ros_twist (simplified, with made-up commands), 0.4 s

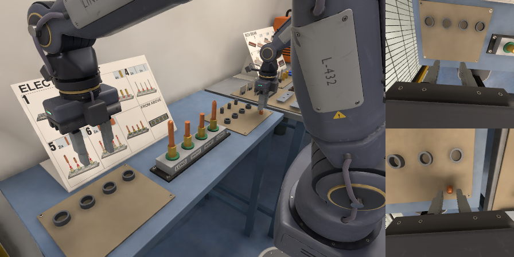R 414 -308 38, -1 0 -100, 0 -100 0, 28. L 448 411 184, 0 0 -100, 0 -100 0, 42. Base. Camera 73 574 448, 55 -67 -50, -77 -64 0

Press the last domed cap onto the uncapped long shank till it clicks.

right_twist: {linear: {x: 0.002, y: 0.001, z: -0.053}, angular: {x: 0.00, y: 0.00, z: 0.00}}
right_gripper: {position: 0.028}
left_twist: {linear: {x: 0.000, y: 0.000, z: 0.000}, angular: {x: 0.00, y: 0.00, z: 0.00}}
left_gripper: {position: 0.042}
cmd_vel: {linear: {x: 0.000, y: 0.000}, angular: {z: 0.000}}
